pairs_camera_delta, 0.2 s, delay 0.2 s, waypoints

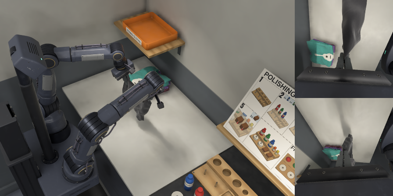R 11 1 1530, -7 31 95, -87 45 -21, 2. L -105 -84 1689, 18 61 77, -78 57 -27, 2. Base. Camera 1404, 3 -70 -72

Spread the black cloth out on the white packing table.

R: position x=+0 y=+4 z=+1 rotation rx=+1.0 ry=-0.5 rz=+0.5 grip=+3 | L: position x=+0 y=-9 z=-4 rotation rx=+1.6 ry=+0.4 rz=+3.9 grip=+3 | base forward=+0 left=+0 turn_left=+0.0
